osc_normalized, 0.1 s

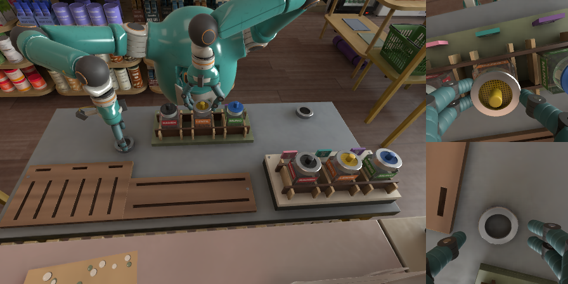R 455 -259 51, 0 1 -100, -95 -32 0, 78, tips 0 -48 145, 12 47 147, -12 47 147. L 402 3 120, 0 0 -100, 26 96 -1, 53, tips 0 34 145, 12 -36 147, -12 -35 146. Base. Camera 941 -35 595, -63 9 -77, 10 99 4

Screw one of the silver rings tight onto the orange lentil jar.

[0.000, 0.000, 0.000, 0.000, 0.000, 0.000, -0.24, 0.000, 0.000, 0.000, 0.000, 0.000, 0.000, 0.000, 0.000, 0.000, 0.000, 0.000, -0.003, -0.014, 0.003, -0.305, 0.39, 0.000, 0.000, 0.000, 0.000, 0.000, 0.000, 0.000, 0.000, 0.000, 0.000, 0.000, 0.000]
